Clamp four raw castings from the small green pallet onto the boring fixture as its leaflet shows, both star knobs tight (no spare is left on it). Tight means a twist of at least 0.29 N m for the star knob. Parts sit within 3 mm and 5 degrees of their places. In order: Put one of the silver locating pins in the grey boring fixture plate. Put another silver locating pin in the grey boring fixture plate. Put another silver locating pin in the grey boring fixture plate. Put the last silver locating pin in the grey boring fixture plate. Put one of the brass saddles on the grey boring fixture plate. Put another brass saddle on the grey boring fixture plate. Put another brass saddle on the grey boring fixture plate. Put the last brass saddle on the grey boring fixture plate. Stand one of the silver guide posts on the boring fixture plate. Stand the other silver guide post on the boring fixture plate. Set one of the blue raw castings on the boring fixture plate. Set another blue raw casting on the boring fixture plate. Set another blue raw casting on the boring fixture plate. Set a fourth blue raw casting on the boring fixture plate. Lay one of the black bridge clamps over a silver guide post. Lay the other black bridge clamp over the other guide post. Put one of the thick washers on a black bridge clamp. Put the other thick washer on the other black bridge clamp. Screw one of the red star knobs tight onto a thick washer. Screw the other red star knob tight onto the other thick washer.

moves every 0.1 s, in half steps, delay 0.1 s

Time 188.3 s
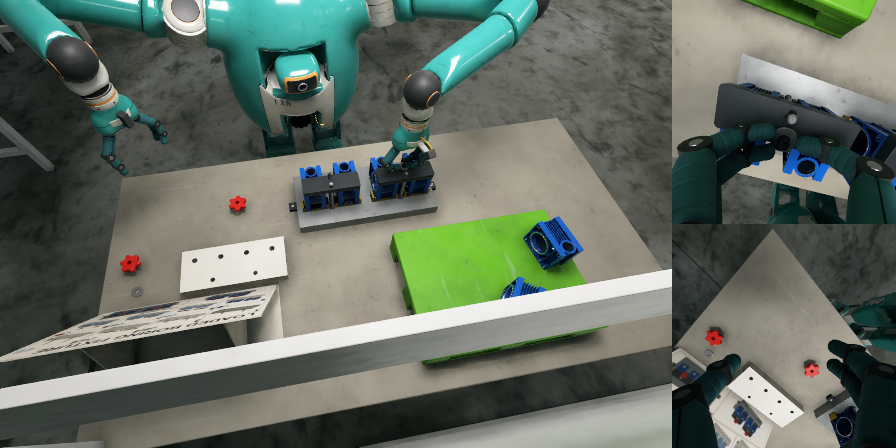C560 R384649386499600500551500586095t500443645i512556647m488556647e334588441 L540672391501600499409500458019t500520629i512483631m488484631e594597439

L500502500t500505500i500495500m500495500
Lt500506500i500491500m500493500
L500500500t500503500i500491500
Li500492500
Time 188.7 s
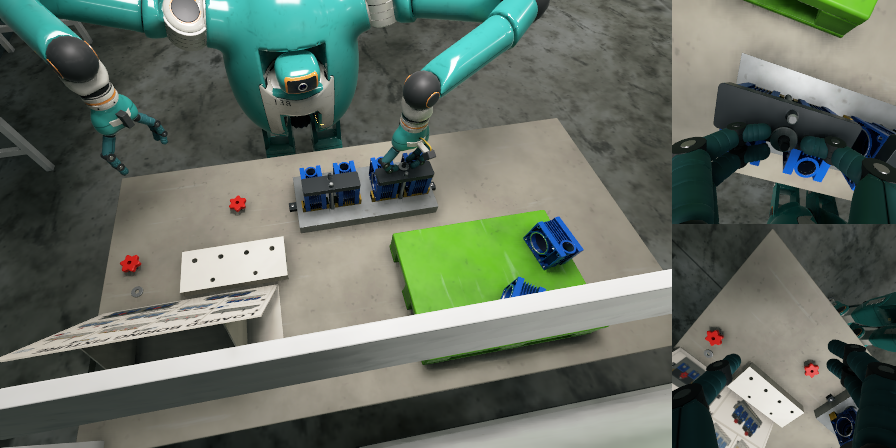C560 R384649386499600500551500586095t500443645i512556647m488556647e334588441 L540672391501600499409500458030t500526629i512478630m488478631e594597439

Li500494500
hold
Li500498501
Li500500501
Li500501501
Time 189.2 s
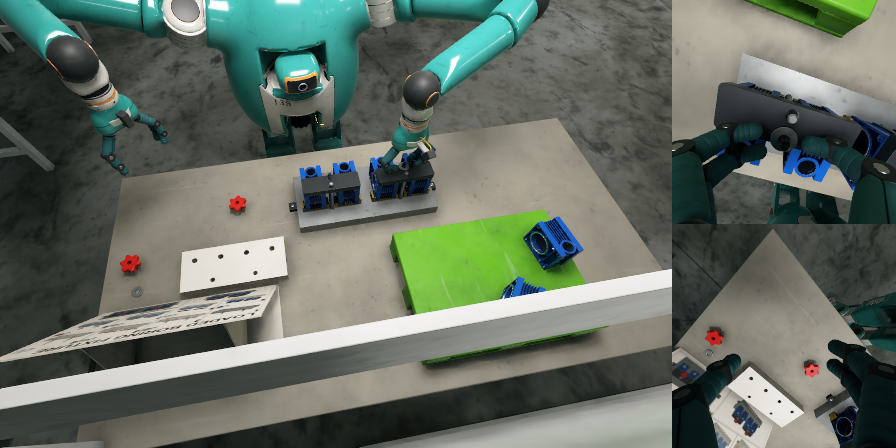C560 R384649386499600500551500586095t500443645i512556647m488556647e334588441 L540672391501600499409500458035t500526629i512472630m488476631e594597439

Li500502501
Rt500499500 Li500503500m500500499
Rt500497501i500503501m500503501
Rt500491502i500509501m500509501 Li500502500
Rt500489501i500514500m500514500 Li500502500
Rt500486499i500514499m500514499
hold
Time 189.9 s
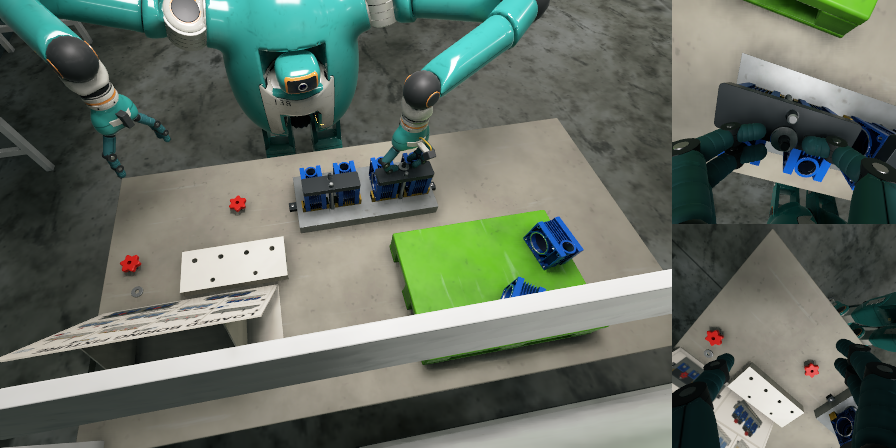C560 R384649386499600500551500586117t500433647i512568647m488568647e334588441 L540672391501600499409500458033t500526629i512475631m488476630e594597439

Rt500494499 Li500501500
hold
hold
R497514481500504500500t500505500i500495500m500495500 L500480500
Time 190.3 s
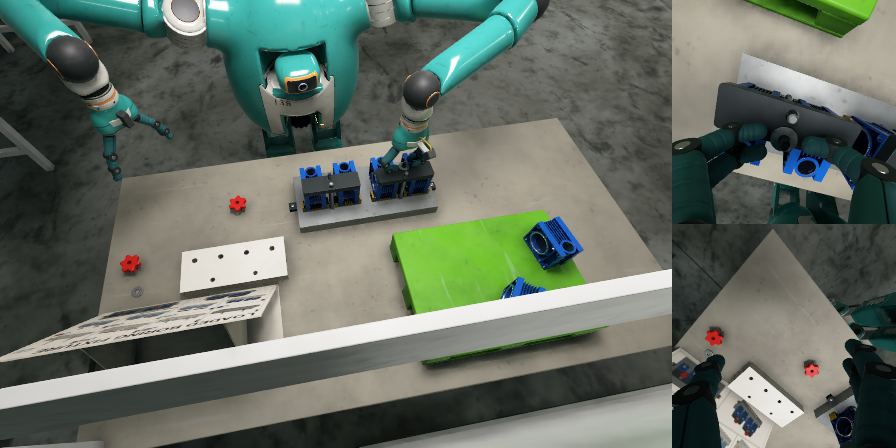C560 R384649386499600500551500586126t500425645i512574646m488574646e334588441 L540672391501600499409500458033t500526629i512476630m488476630e594597439

R492528460500510500500t500512500i500488500m500487500 L504456502
R487544438500516500500t500512500i500488500m500488500 L514436510
R485554424500520500500t500510500i500489500m500489500 L529426521i500499500
R482560416500522500500t500507500i500489500m500488500 L549434537
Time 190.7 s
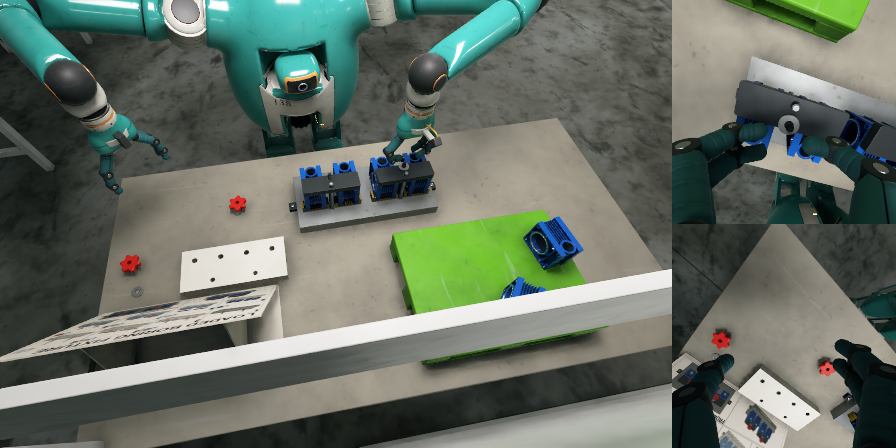C560 R382656376500600501558500581108t500437646i512562647m488561647e334592434 L542661393501600499409500458033t500526629i512476630m488476630e595594443

R482562413498524501500t500505500i500489500m500488500 L565450550
R482564413498524501500t500505500i500489500m500488500 L575468558
R482562413498522501500t500506499i500489497m500488495 L577480561
R481562411498524501500t500508499i500488493m500488491 L577488561
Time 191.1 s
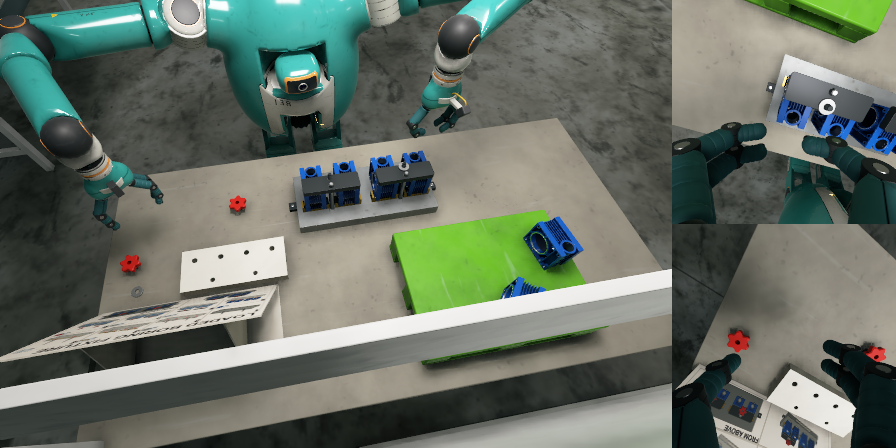C560 R378669357500600501572499570087t500444646i512549647m488547647e337605420 L556651405500600499409500458033t500526629i512475631m488476630e601590461

R481562411498524501500t500509500i500487487m500487485 L575490558
R482564413498522501500t500509498i500488487m500489489 L561492548
R483564415498522501500t500509494i500489491m500490493e546544443 L545494535
R483566415497524499500t500509491i500497496m500497498 L524496518
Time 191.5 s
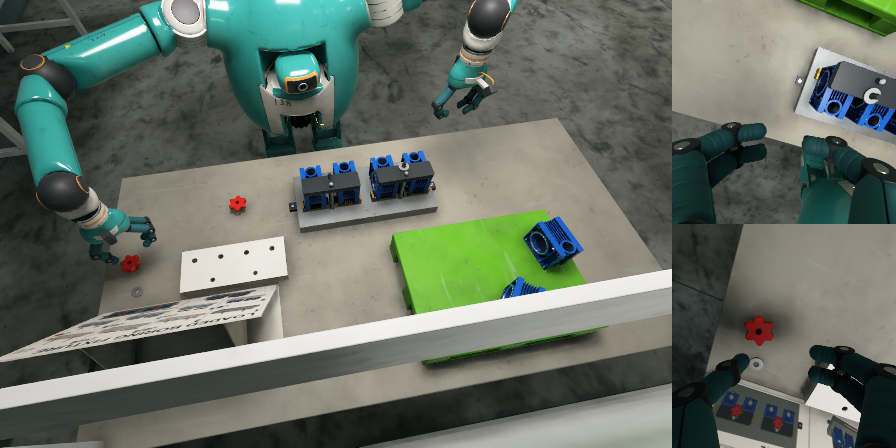C560 R374683339500600502583499556059t500455644i512532633m488531632e345617407 L570649417500600499409500458033t500526629i512475631m488476630e602589483

R484566419496522501500t500511487i500498499m500497499
R487560438497518502500t500511489i500497499m500497499 L500500500
R492546460498514501500t500509494
R497526481t500504500i500498499
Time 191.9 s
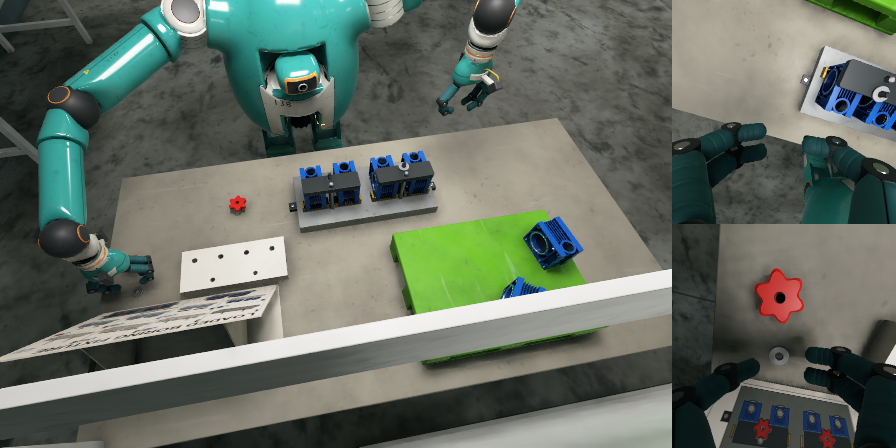C560 R372697324501600501590499543041t500469630i512528631m488526631e357627396 L572649418500600499409500458033t500526629i512475631m488476630e601589487

Rt500503502i500493498m500493498
Rt500499499i500499500m500500501
Rt500502498m500501501
Rm500503501
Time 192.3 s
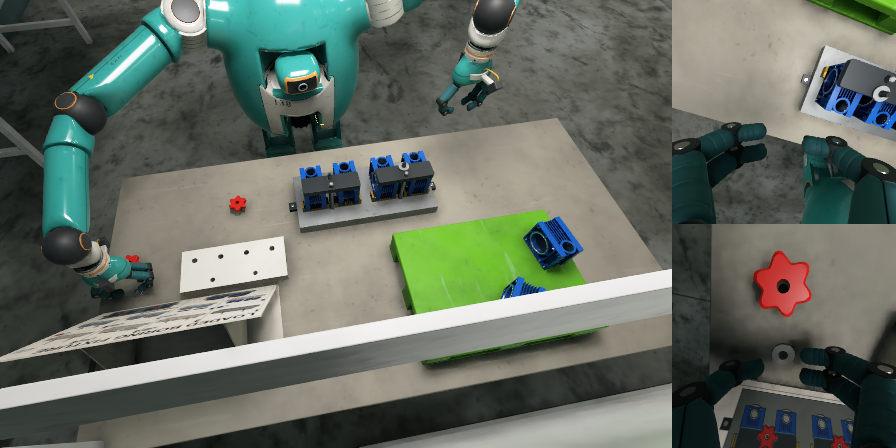C560 R371699322500600500591499542035t500471630i512524630m488523630e360629394 L572649418500600499409500458033t500526629i512475631m488476630e601589487

hold
R499506498
R499518498498500501500
R502528499
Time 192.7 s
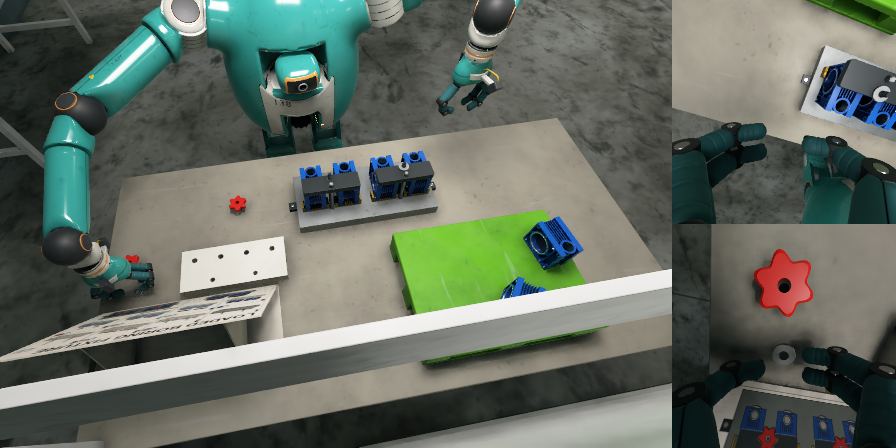C560 R371700322500600500591500542035t500473629i512525630m488525631e360629394 L572649418500600499409500458033t500526629i512475631m488476630e601589487

R502526499
R500518500
hold
hold
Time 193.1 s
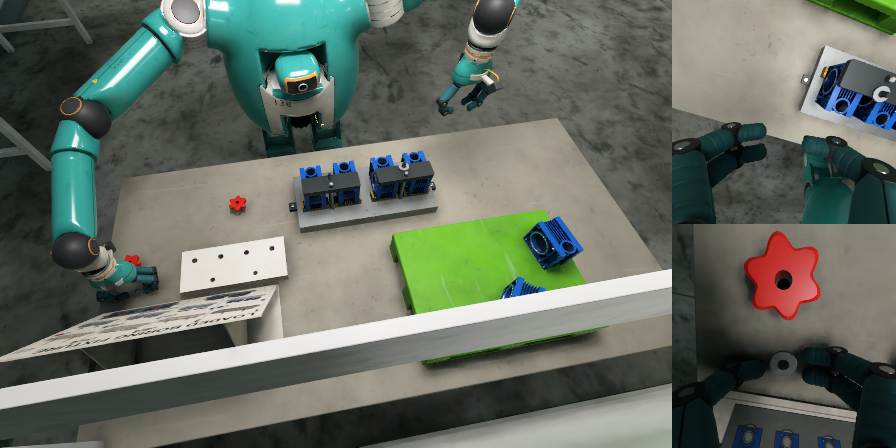C560 R371704322500600499591500542035t500473629i512525630m488525630e361631394 L572649418500600499409500458033t500526629i512475631m488476630e601589487

Rt500505500i500496500m500496500
Rt500506500m500495500
Ri500496500
Ri500496500m500495500
Rt500502500i500496500m500496500
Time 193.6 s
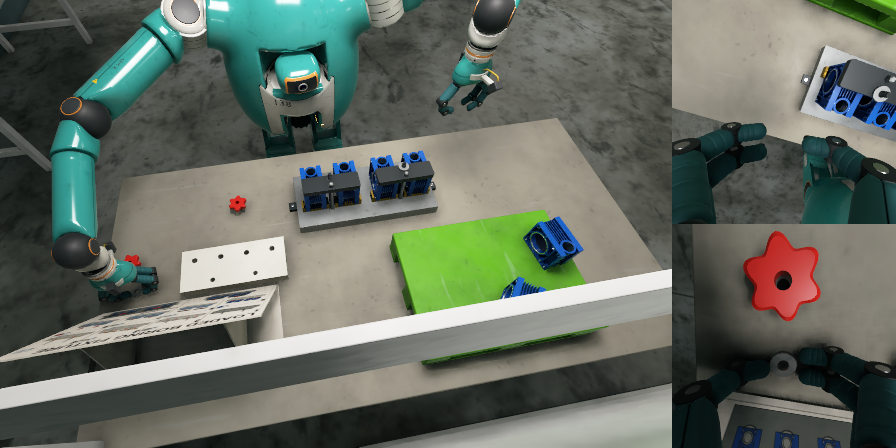C560 R371704322500600499591500542026t500478629i512522630m488521630e361632394 L572649418500600499409500458033t500526629i512475631m488476630e601589487

Ri500496500m500496500
Rt500503500i500496500m500496500
Rt500501500i500496500m500498500
Rt500498500i500496500m500501500
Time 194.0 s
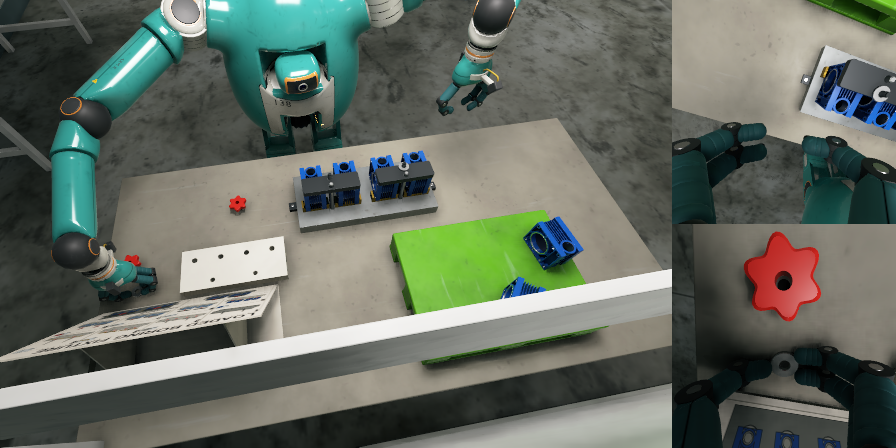C560 R371704322500600499591500542019t500480629i512517630m488517631e361632394 L572649418500600499409500458033t500526629i512475631m488476630e601589487

Rt500500499i500500501m500499500
Rt500503499i500499499m500498499
Ri500501500
Ri500500499
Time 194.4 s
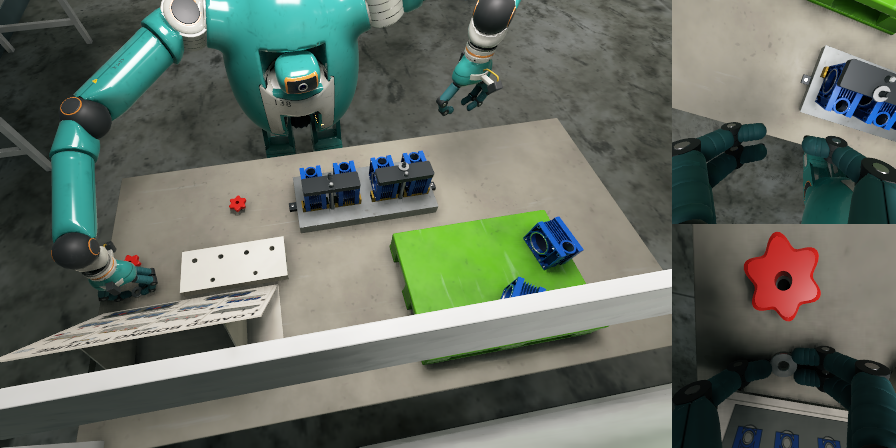C560 R371704322500600499591500542019t500480629i512516630m488517630e361632394 L572649418500600499409500458033t500526629i512475631m488476630e601589487

hold
Ri500499500
Rm500497499
hold
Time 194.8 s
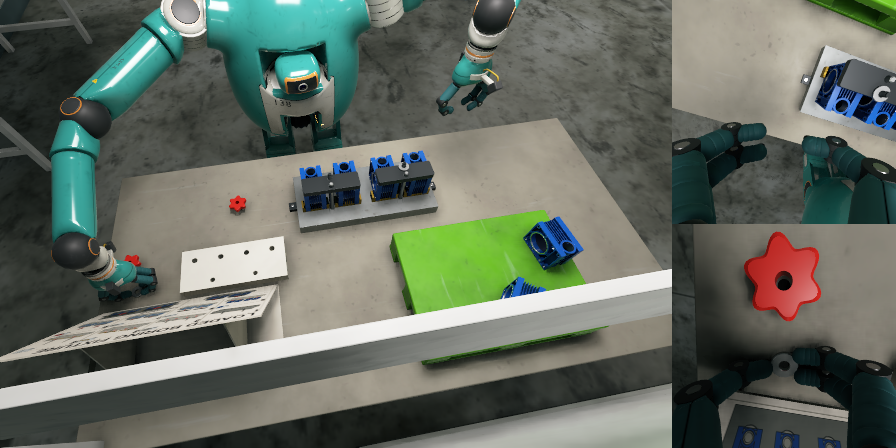C560 R371704322500600499591500542019t500480629i512516630m488517630e361632394 L572649418500600499409500458033t500526629i512475631m488476630e601589487

R500500500i500498499
R500492500
R500482500
R508472504
R521468510t500503499
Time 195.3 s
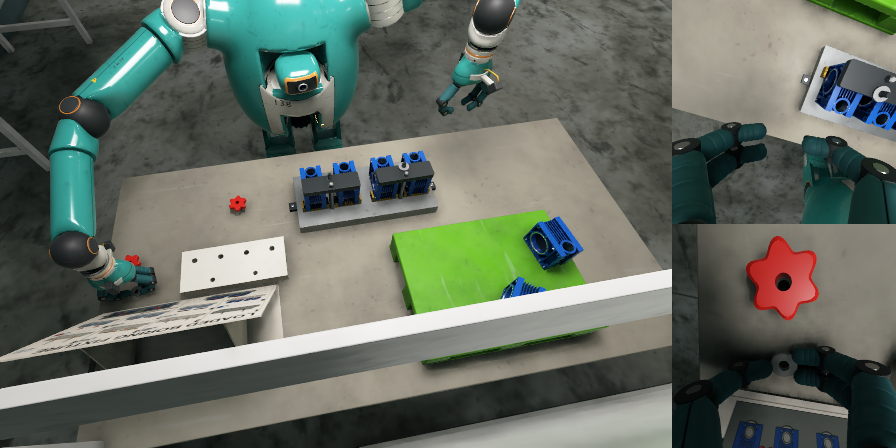C560 R371703322500600499591500542019t500480629i512515630m488517630e360631394 L572649418500600499409500458033t500526629i512475631m488476630e601589487

R546464522500496500500
R571460534
R584458542500494500500e487474506
R591460545502494499500m500497499e494476502
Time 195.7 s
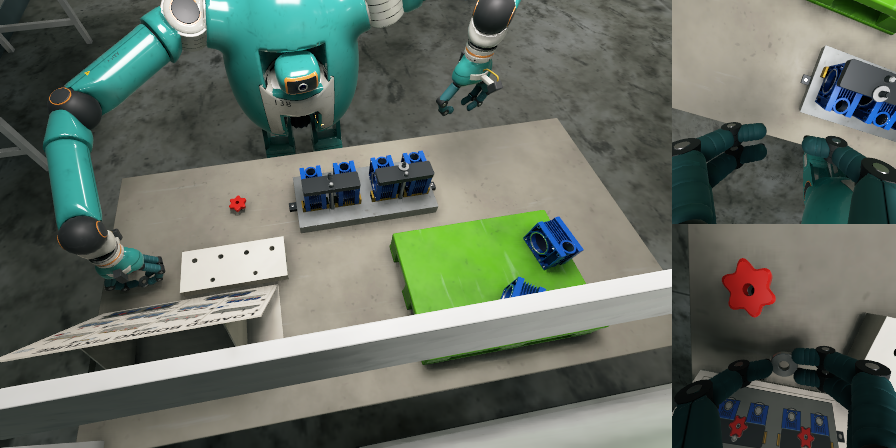C560 R381695327499600499590501543018t500480630i512515630m488517630e357627397 L572649418500600499409500458033t500526629i512475631m488476630e601589487

R595464547502494499500e502484496
R595468547502494499500e509490492
R595464547502494499500
R596468549502494499500
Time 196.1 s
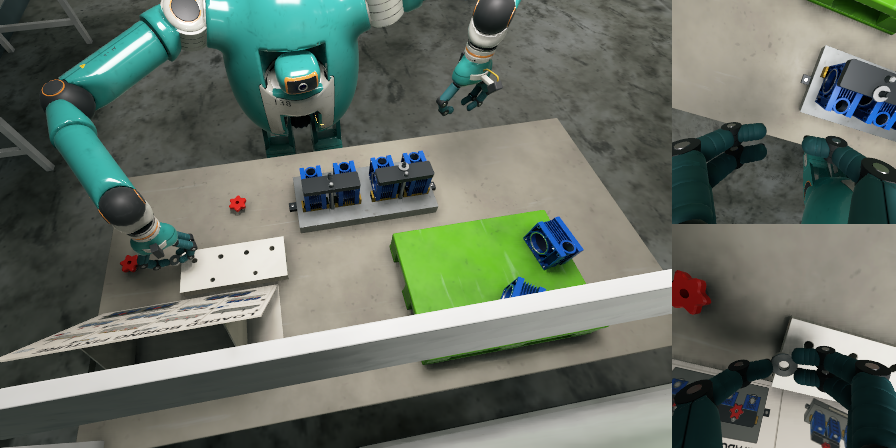C560 R401687337499600499588501548018t500480630i512515630m488517630e356623396 L572649418500600499409500458033t500526629i512475631m488476630e601589487

R597468548502494499500
R595468547502494499500
R595468547500494500500
R595468547500494500500
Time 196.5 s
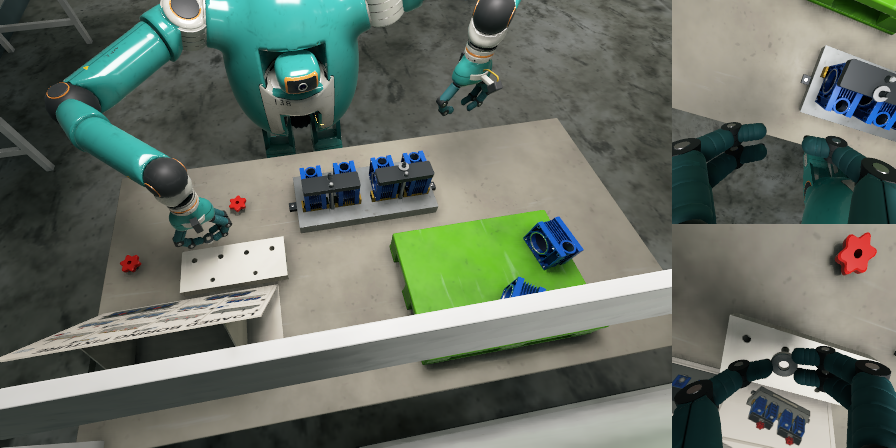C560 R421680348499600500586501551018t500480630i512515630m488517630e362622392 L572649418500600499409500458033t500526629i512475631m488476630e601589487

R597468548502494499500
R597470548502494499500e561490466
R597470548500494500500
R596472549500494500500
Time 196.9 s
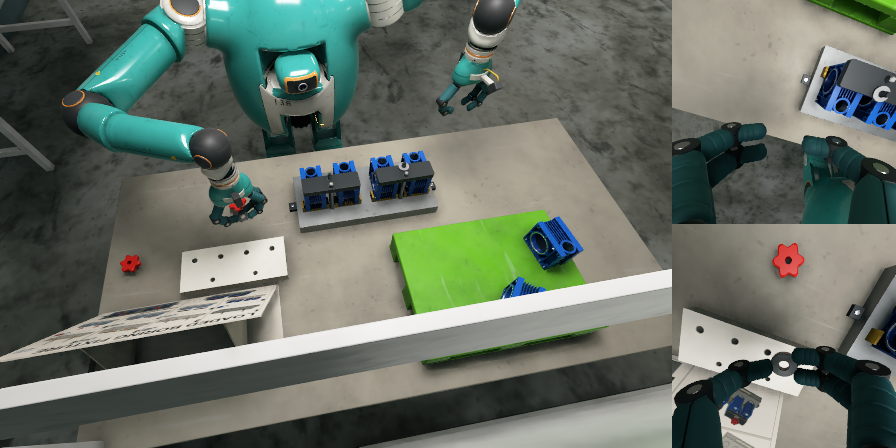C560 R442673358499600499583501555018t500480630i512515630m488517630e374621385 L572649418500600499409500458033t500526629i512475631m488476630e601589487

R596472549502494499500
R597474548502494499500
R597476548502494499500
R598478549500494500500
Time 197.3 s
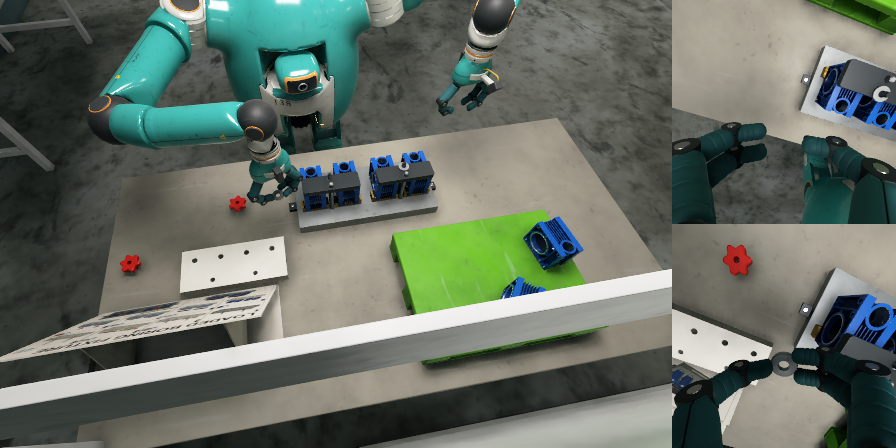C560 R463667369499600499581501559018t500480630i512515630m488517630e391620379 L572649418500600499409500458033t500526629i512475631m488476630e601589487

R597484548500494500500
R593492546
R573506537502496499500
R551516526
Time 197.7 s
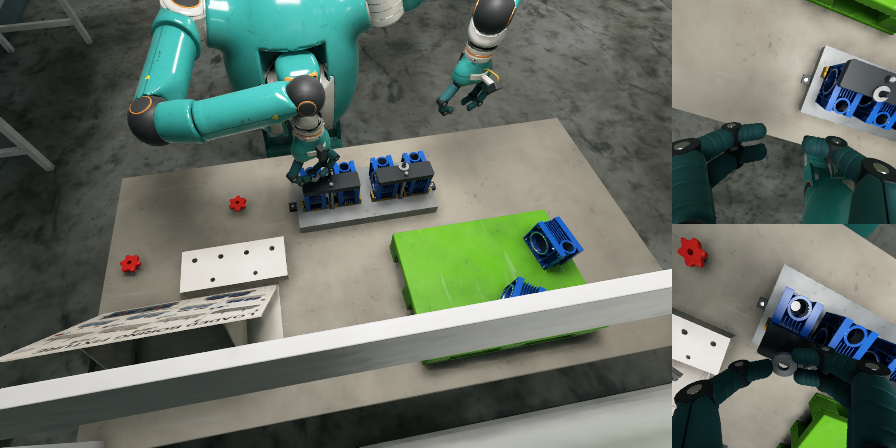C560 R484664379499600500578501562018t500480630i512515630m488517630e412618377 L572649418500600499409500458033t500526629i512475631m488476630e601589487

R526514514499498498500
hold
hold
hold
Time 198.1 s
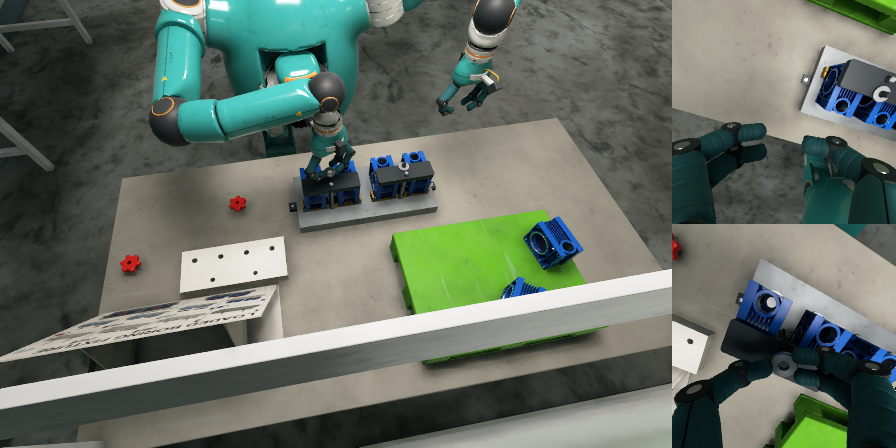C560 R491666383499600499577501563018t500480630i512515630m488517630e419619378 L572649418500600499409500458033t500526629i512475631m488476630e601589487

R500508500
R498514501
R498516501
R500514500
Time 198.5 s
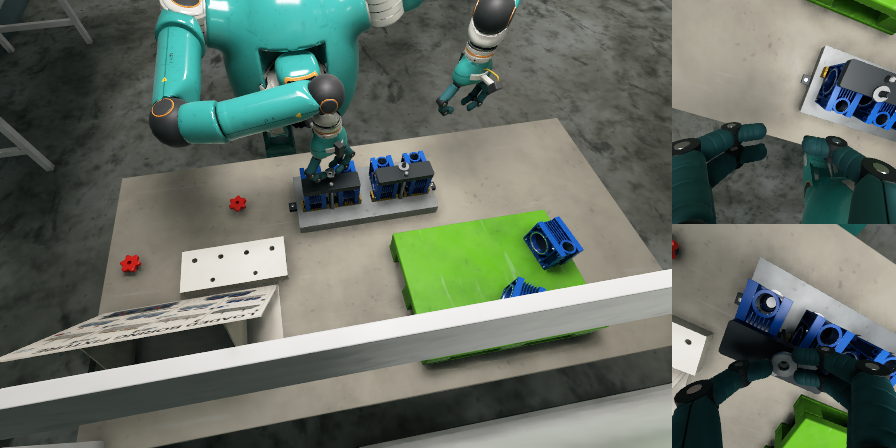C560 R491668383499600500577501563018t500480630i512515630m488517630e418620378 L572649418500600499409500458033t500526629i512475631m488476630e601589487

R500518500
R500522500
R500516500
hold
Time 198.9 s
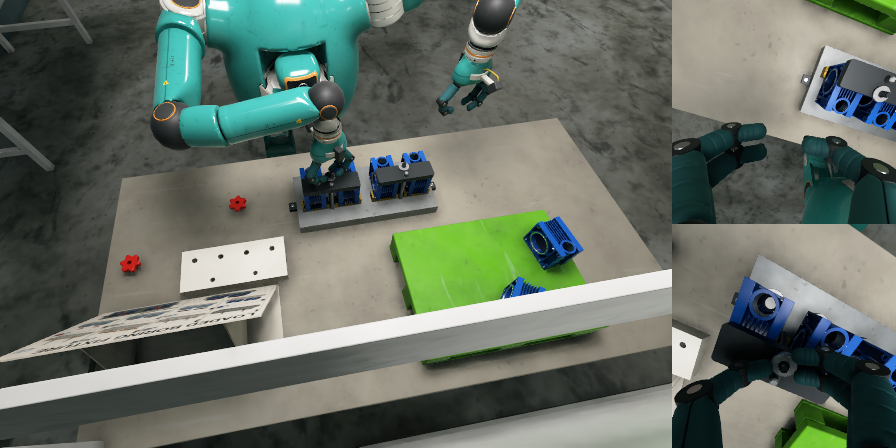C560 R491672383499600499577501563018t500481630i512515630m488517630e418623378 L572649418500600499409500458033t500526629i512475631m488476630e601589487

hold
Rm500498500
Rt500500501i500499500m500499500
Rt500498500i500502500m500502500
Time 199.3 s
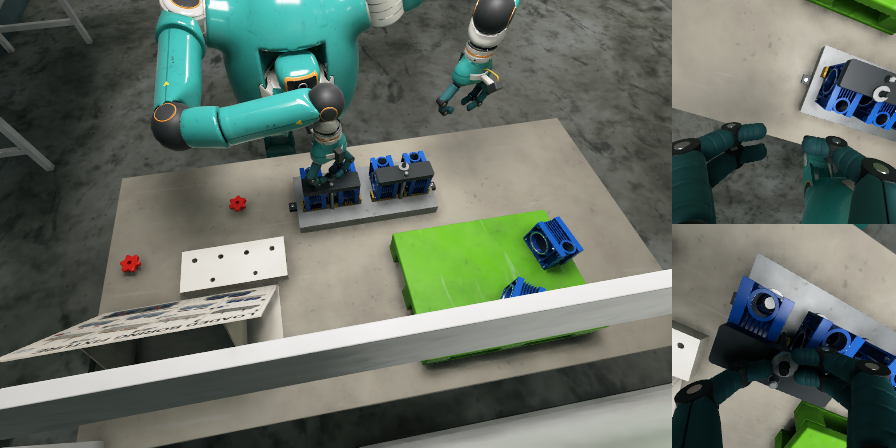C560 R491672383499600499577501563018t500481629i512515630m488517631e418623378 L572649418500600499409500458033t500526629i512475631m488476630e601589487

Rt500497500i500503500m500503500
Rt500495500i500505500m500504500
Rt500494500i500507500m500507500
Rt500494500i500506500m500507500
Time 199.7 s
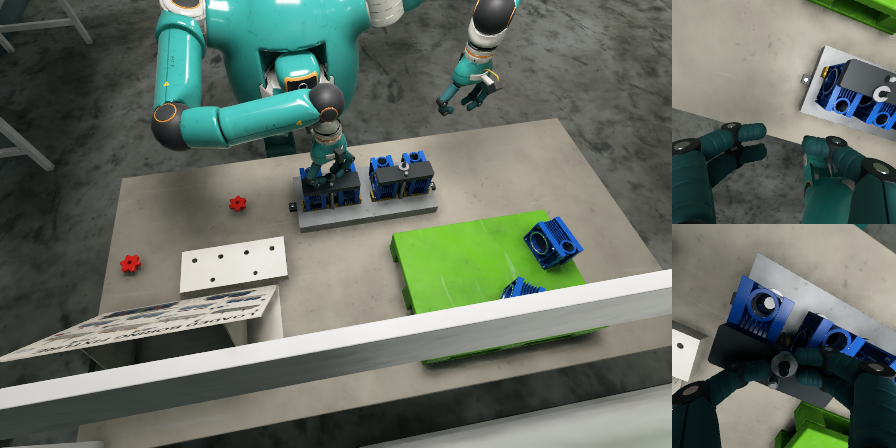C560 R491672383499600499577501563025t500477629i512519630m488519630e418623378 L572649418500600499409500458033t500526629i512475631m488476630e601589487

Rt500495501m500507500
hold
hold
hold
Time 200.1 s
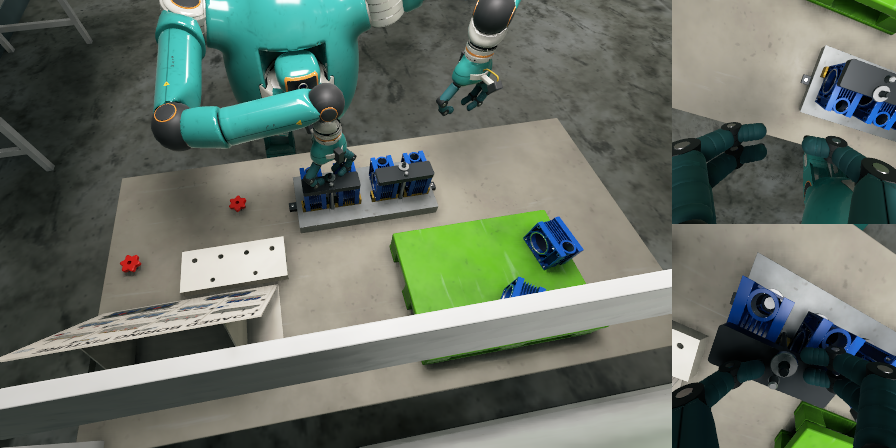C560 R491672383499600499577501563036t500472629i512524630m488527630e418623378 L572649418500600499409500458033t500526629i512475631m488476630e601589487

Rm500499500
hold
Rt500501500m500498500
Rt500503500i500499500m500499500
R500492500t500505499i500498500m500499500
R500480500m500499500
R500468500t500500501i500501500
R500460500t500498501e503470498
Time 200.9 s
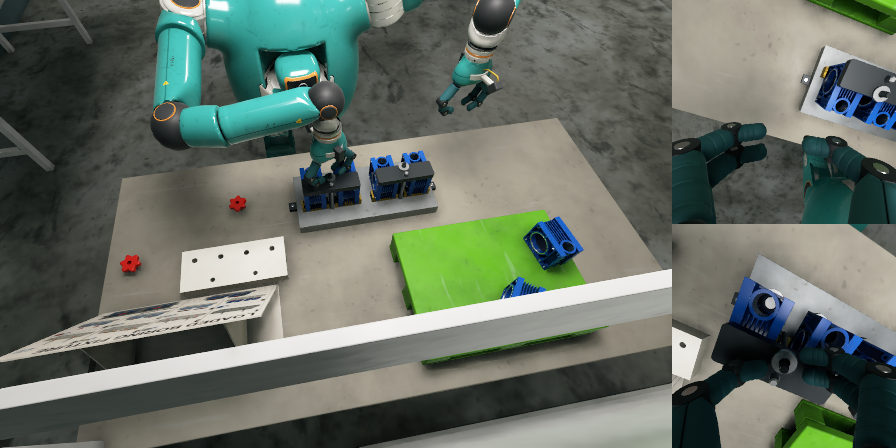C560 R491670383499600499577501563031t500476629i512523630m488525630e418622378 L572649418500600499409500458033t500526629i512475631m488476630e601589487

R500466500
R500484500t500499500
hold
hold
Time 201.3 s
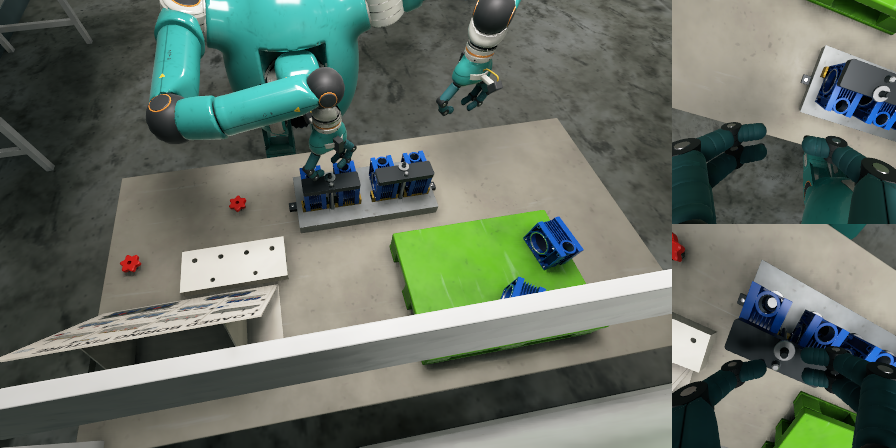C560 R491664383500600499577501563033t500474630i512524630m488525630e418617378 L572649418500600499409500458033t500526629i512475631m488476630e601589487

hold
Rt500498502i500502503m500502503
Rt500491509i500513511m500512511
Rt500470517i500530517m500530517
Rt500460514i500537513m500537513
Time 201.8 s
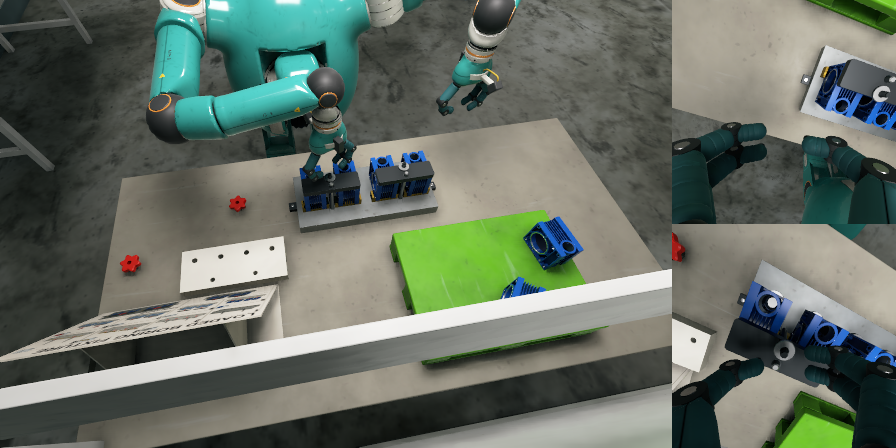C560 R491664383500600499577501563047t500468636i512532638m488532638e418618378 L572649418500600499409500458033t500526629i512475631m488476630e601589487

Rt500463506i500532506m500531506
hold
Rt500491498
Rt500497499i500505499m500506499
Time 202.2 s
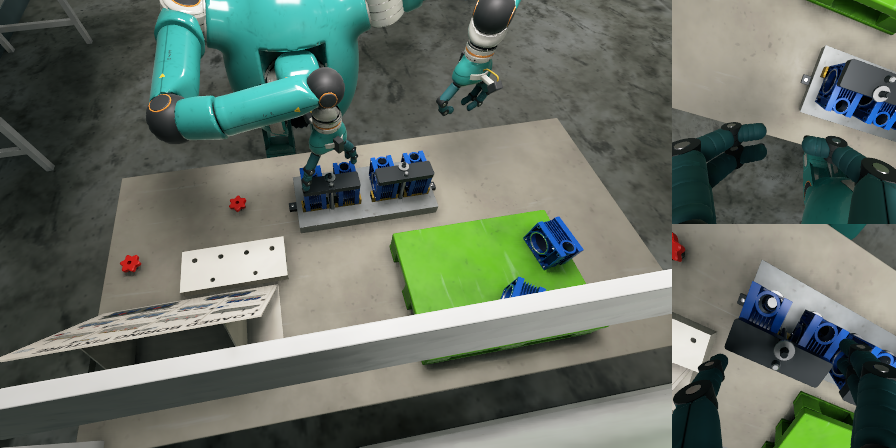C560 R491664383500600499577501563126t500426646i512570648m488569648e418618378 L572649418500600499409500458033t500526629i512475631m488476630e601589487

Rt500498499
R493492500500496500500t500508500i500494499m500493499
R481480501500488500500t500512500i500489499m500489500
R458478499500480500500t500511499i500490499m500489499e459474496
R428492498501472502500t500509499i500490499m500490499e427470499
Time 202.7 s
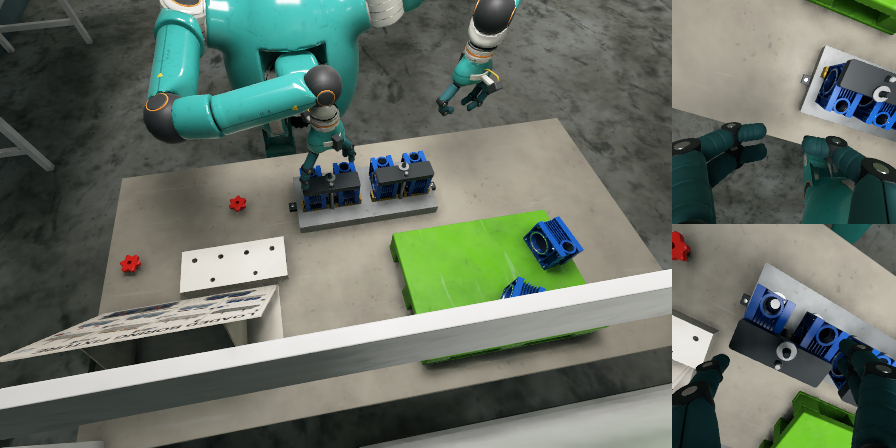C560 R489662383500600499575501567115t500433646i512565647m488565647e417617377 L572649418500600499409500458033t500526629i512475631m488476630e601589487

R407508498501468502500t500507500i500489500m500489500e407488502
R401520499500466500500t500506500i500488500m500488500
R401530499500464500500t500506500i500488500m500488500
R402532498501464502500t500507500i500488500m500488500
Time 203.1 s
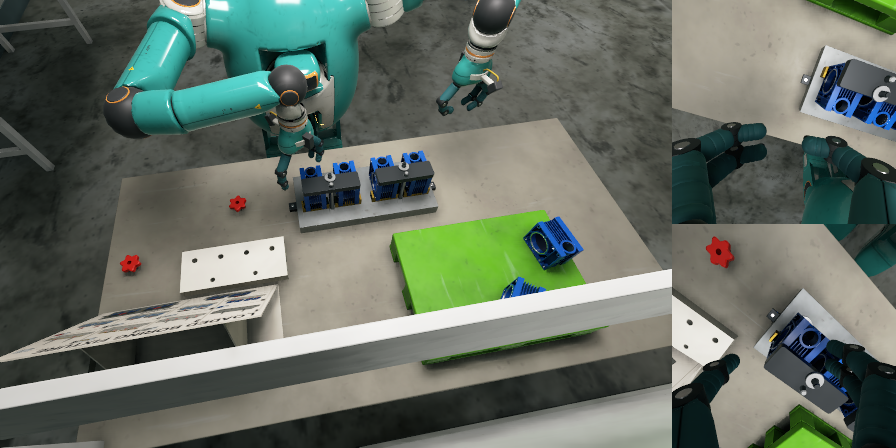C560 R471663383499600499557501582092t500443646i512552647m488552647e398614378 L572649418500600499409500458033t500526629i512475631m488476630e601589487

R405536499501464502500t500508500i500488500m500488500
R407538498501464502500t500508500i500495500m500495500
R408540499501464502500t500509500i500495500m500495500
R409544501500466500500t500509500i500496500m500497500
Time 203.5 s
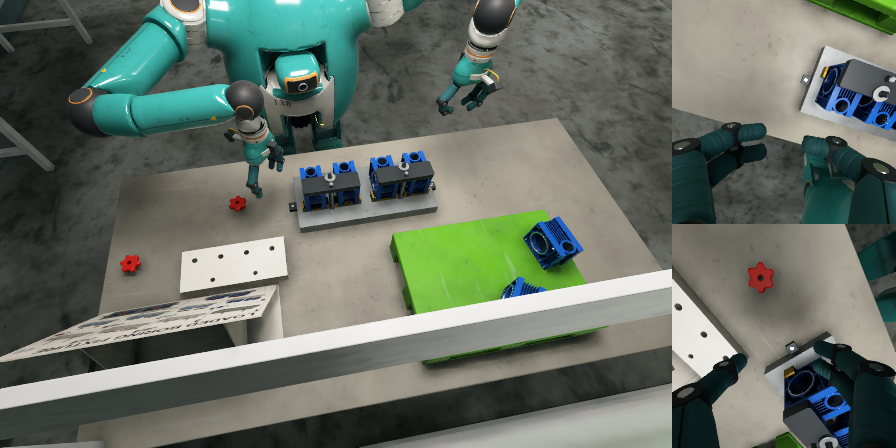C560 R450671382499600500533501594071t500451646i512540647m488539647e377618384 L572649418500600499409500458033t500526629i512475631m488476630e601589487

R412552499500466500500t500509500i500497500
R420560499500464500500t500501500i500496500m500496500
R440560500501468502500t500502500i500499500m500499500
R463554499501476502500t500503500i500498500m500498500
